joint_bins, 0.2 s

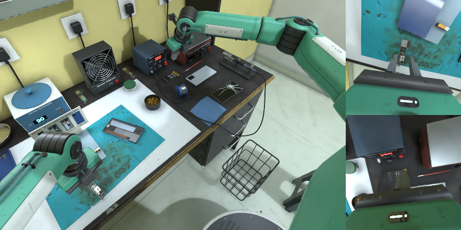R joints 87 47 -85 74 -105 74 -144, 778 -392 94, 37 -5 -93, -14 -99 0, 0. L joints 101 39 -112 99 97 -74 60, 604 200 39, 0 0 -100, 6 -100 0, 32. Torso joints 484. Base. Camera 271 200 621, 42 -48 -77, -76 -65 -2

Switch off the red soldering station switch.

121 113 127 99 128 117 115 1 128 128 128 128 128 128 128 74 128 128 128 128
